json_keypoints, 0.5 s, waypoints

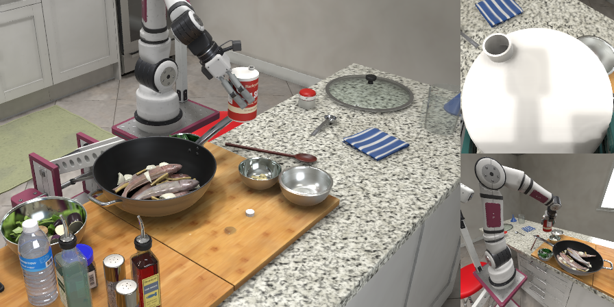R 728 -78 253, 49 42 -77, 66 -75 1, 81. Camera 1673 -1288 955, -55 67 -50, 77 64 2
{"arm": {"points": [669.6, -128.3, 345.5, 694.8, -40.3, 252.9, 761.4, -116.4, 254.0]}}

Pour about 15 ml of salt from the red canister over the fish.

{"arm": {"points": [635.2, -201.9, 350.3, 688.7, -162.5, 240.5, 708.7, -249.9, 256.6]}}
